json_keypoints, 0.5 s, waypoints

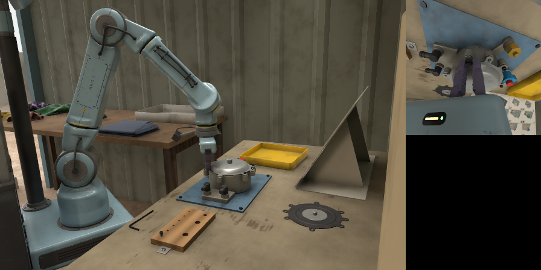R 393 -197 83, 0 -1 -100, 49 87 -1, 12. Base. Camera -103 -985 405, 51 83 -24, 85 -53 -4
{"arm": {"points": [393.2, -196.2, 202.9, 385.1, -210.8, 83.1, 400.8, -183.1, 82.8]}, "base": [0.0, 0.0, 0.000]}

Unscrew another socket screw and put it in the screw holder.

{"arm": {"points": [385.6, -196.6, 202.9, 380.8, -205.8, 83.0, 390.7, -188.4, 82.9]}, "base": [0.2, 0.1, 0.000]}
